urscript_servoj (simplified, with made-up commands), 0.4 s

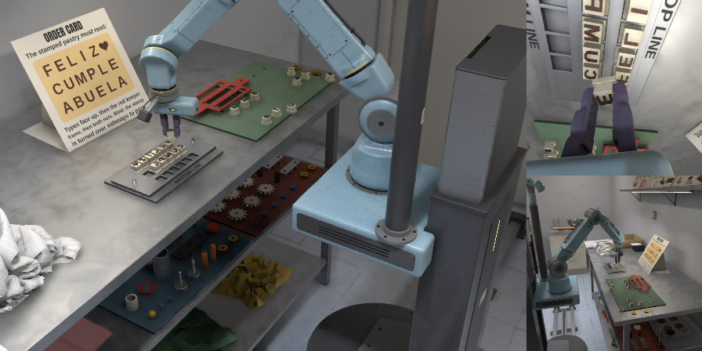R joints -13 36 16 100 -27 53 89, 538 207 924, 0 0 -100, 93 37 0, 17. Torso joints 502. Base. Camera -457 1304 1739, 46 -70 -55, -84 -54 -1
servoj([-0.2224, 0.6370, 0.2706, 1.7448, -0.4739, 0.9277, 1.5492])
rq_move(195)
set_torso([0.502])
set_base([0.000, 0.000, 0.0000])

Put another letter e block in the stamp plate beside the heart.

servoj([-0.4554, 0.6933, 0.1965, 1.6162, -0.4254, 0.9944, 1.9684])
rq_move(220)
